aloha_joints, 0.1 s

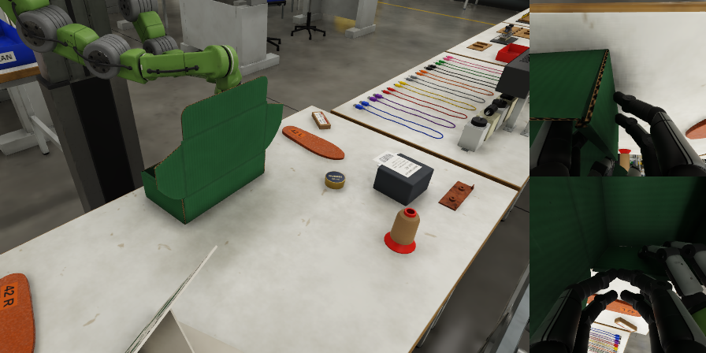R joints -34 30 27 41 161 95 -1, 586 193 104, 19 32 -93, -97 -7 -22, 0, tips 18 -7 147, 18 6 144, -18 11 146, -18 -8 147. L joints 1 -25 50 75 28 -86 -67, 539 189 37, 47 -5 -88, 3 100 -4, 8, tips 19 0 145, 18 -24 145, -18 -19 145, -18 3 147. Torso joints 792. Base. Camera 1258 -469 663, -55 58 -60, 71 70 3
[0.010, -0.432, 0.873, 1.312, 0.492, -1.499, -1.168, 0.06, 0.019, 0.000, 0.145, 0.018, -0.024, 0.145, -0.018, -0.019, 0.145, -0.018, 0.003, 0.147, -0.593, 0.532, 0.478, 0.721, 2.809, 1.658, -0.011, 0.00, 0.018, -0.007, 0.147, 0.018, 0.006, 0.144, -0.018, 0.011, 0.146, -0.018, -0.008, 0.147, 0.792, 0.000, 0.000, 0.000]

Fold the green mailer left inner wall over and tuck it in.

[0.012, -0.423, 0.873, 1.303, 0.497, -1.502, -1.168, 0.04, 0.019, -0.003, 0.144, 0.018, -0.023, 0.145, -0.019, -0.010, 0.142, -0.019, -0.002, 0.144, -0.590, 0.564, 0.409, 0.681, 2.850, 1.576, 0.009, 0.00, 0.018, -0.005, 0.147, 0.018, 0.007, 0.147, -0.018, 0.007, 0.146, -0.018, -0.004, 0.147, 0.791, 0.000, 0.000, 0.000]
